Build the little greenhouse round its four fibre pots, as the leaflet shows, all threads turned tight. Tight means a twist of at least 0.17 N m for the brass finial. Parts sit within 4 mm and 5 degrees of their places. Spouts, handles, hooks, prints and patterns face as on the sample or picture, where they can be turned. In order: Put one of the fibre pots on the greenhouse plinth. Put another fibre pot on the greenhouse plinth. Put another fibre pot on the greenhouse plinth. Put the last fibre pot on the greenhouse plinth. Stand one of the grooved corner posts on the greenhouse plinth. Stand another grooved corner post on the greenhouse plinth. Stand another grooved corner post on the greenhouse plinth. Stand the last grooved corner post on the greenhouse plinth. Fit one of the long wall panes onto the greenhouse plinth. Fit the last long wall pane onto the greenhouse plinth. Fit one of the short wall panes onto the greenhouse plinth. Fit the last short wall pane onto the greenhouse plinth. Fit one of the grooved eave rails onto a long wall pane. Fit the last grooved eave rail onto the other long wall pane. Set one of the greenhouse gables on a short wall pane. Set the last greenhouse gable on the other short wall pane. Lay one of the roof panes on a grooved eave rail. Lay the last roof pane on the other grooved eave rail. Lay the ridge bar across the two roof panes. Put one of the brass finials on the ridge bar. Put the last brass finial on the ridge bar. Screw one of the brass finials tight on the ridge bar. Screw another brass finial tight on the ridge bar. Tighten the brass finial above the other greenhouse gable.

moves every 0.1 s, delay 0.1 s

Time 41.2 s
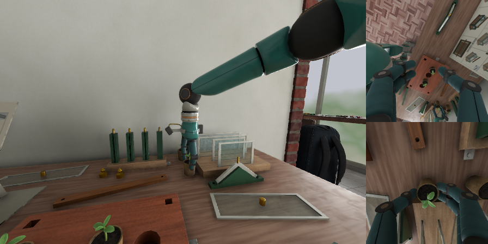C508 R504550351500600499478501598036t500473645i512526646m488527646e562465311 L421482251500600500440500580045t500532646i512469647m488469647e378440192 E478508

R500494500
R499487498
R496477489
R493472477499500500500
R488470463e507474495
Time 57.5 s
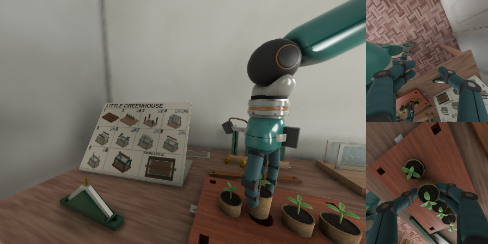C508 R535541302499600499574501567036t500474646i512527647m488527647e603449296 L421481251500600500440500580045t500532646i512469647m488469647e378440192 E478508

hold
R501500499
R502502498
R503506497
R502509497
R501512498
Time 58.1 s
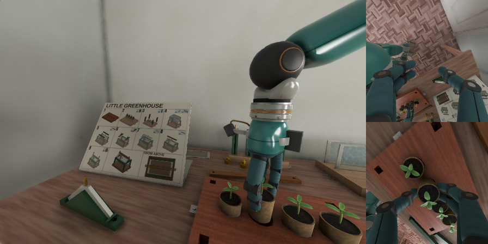C508 R536543301499600499574501567036t500474646i512527647m488527647e603450296 L421481251500600500440500580045t500532646i512469647m488469647e378440192 E478508

R500512500
R500509501
R500506500
R500503500
R500501500t500505499i500494498m500494498e497497500
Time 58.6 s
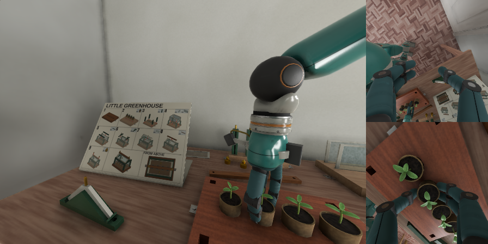C508 R536548301499600499574501567036t500474646i512527647m488527647e602452297 L421481251500600500440500580045t500532646i512469647m488469647e378440192 E478508

hold
hold
Rt500504499i500496499m500496499
Rt500502500i500499500m500499500
Rt500499500i500501500m500501500
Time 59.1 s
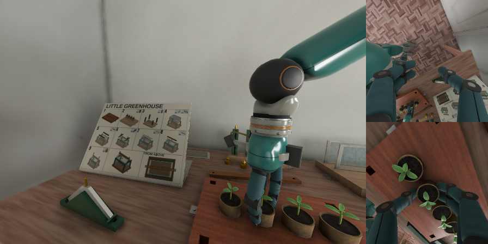C508 R536548301499600499574501567036t500473646i512526646m488527646e601452297 L421482251500600500440500580045t500532646i512469647m488469647e378440192 E478508

Rt500498500i500502500m500502500
Rt500497500i500504500m500504500
Rt500497500
Ri500502500
Rm500499500
Rm500499500
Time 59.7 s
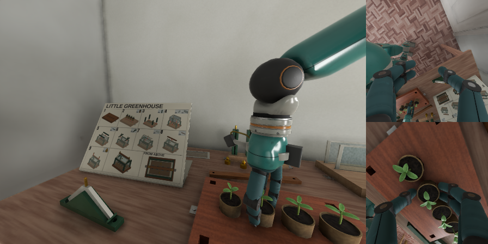C508 R536548301499600499574501567044t500469646i512530647m488530646e601452297 L421482251500600500440500580045t500532646i512469647m488469647e378440192 E478508

Rt500499499
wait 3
R500495500
R500488500
R500478499
R500468500
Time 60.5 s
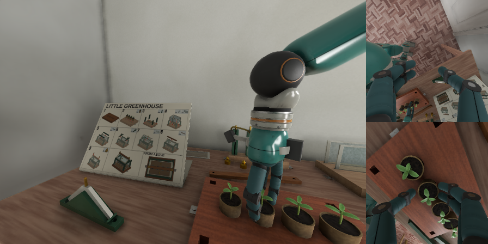C508 R536545301499600499574501567045t500468645i512530647m488530646e602451296 L421482251500600500440500580045t500532646i512469647m488469647e378440192 E478508

R502460501500498500500
R504457503500493500500t500504500i500496500m500496500
R509460509499484500500i500495500
R515468516499474500500t500501500i500499500m500499500
R522480522500464500500t500504499i500497499m500497499
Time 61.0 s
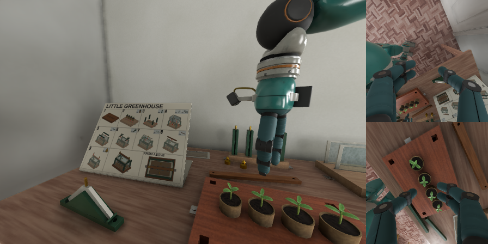C508 R540522306499600499556502583038t500471645i512527647m488527646e611444287 L421482251500600500440500580045t500532646i512469647m488469647e378440192 E478508

R526489527500456499500t500502500i500499500m500499500e513501489
R527494528500453499500t500503500i500497500m500498500e510502491
R527495528500453500500t500504500i500496500m500497500e509504492
R528495529500452500500t500500501i500500501m500500501
R528495529501450500500i500501500
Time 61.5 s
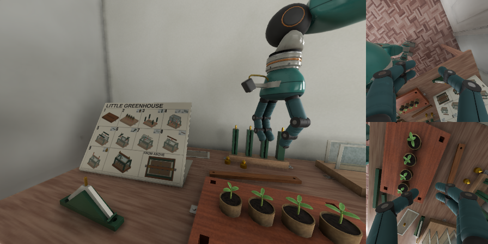C508 R555518321499600498474502597032t500475645i512524646m488525646e617446282 L421481251500600500440500580045t500532646i512469647m488469647e378440192 E478508

R528496529501450500500m500501500
R528495530501450500500t500499500i500501500
R529494529501450499500
R528494529501450499500e499500502
R528495529500451500500e496499504
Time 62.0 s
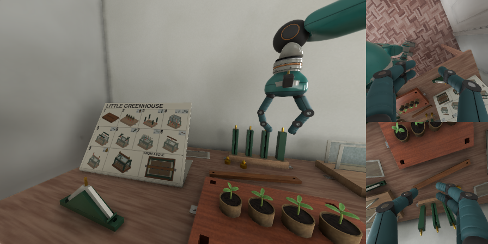C508 R570515337500600498407501536035t500473646i512526647m488526646e618448281 L421482251500600500440500580045t500532646i512469647m488469647e378440192 E478508

R528495529500451500500
R528495529501450500500
R528495529501450500500
R528496529501451500500
R527497528500452500500
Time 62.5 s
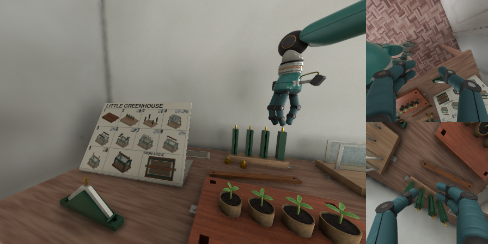C508 R584512352500600499410499456035t500473646i512526647m488526646e616449284 L421481251500600500440500580045t500532646i512469647m488469647e378440192 E478508

R525500527500454499500e487504513
R523504525501458499500e487504513
R517505518501468500500
R512506512501479500500
R506503506501489500500
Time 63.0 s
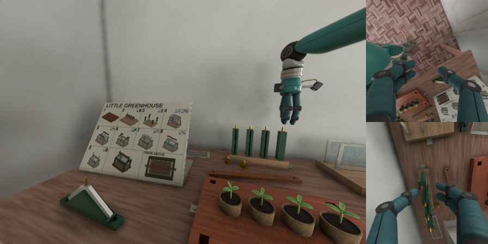C508 R596514365500600499465499406035t500473646i512526647m488526646e610452292 L421481251500600500440500580045t500532646i512469647m488469647e378440192 E478508

hold
hold
R499503502500500499500
R498508504
R497515505
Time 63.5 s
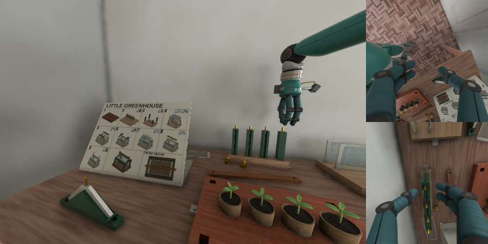C508 R596516366501600499468499405035t500473646i512526647m488526646e608454293 L421481251500600500440500580045t500532646i512469647m488469647e378440192 E478508

R497520504
R499523502
R500524500t500501500
R500519500t500504499i500497499m500498500
R500512500t500502500i500498500
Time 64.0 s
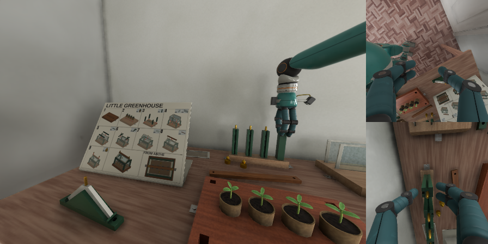C508 R595526367501600499468499405035t500474646i512526647m488526646e608457295 L421481251500600500440500580045t500532646i512469647m488469647e378440192 E478508

R500505500t500504499i500497499m500497499
Rt500499500i500500501m500499500
hold
R500500500t500507501i500493501m500493501
Rt500502500i500498499m500499500
Rt500513496i500489497m500491498
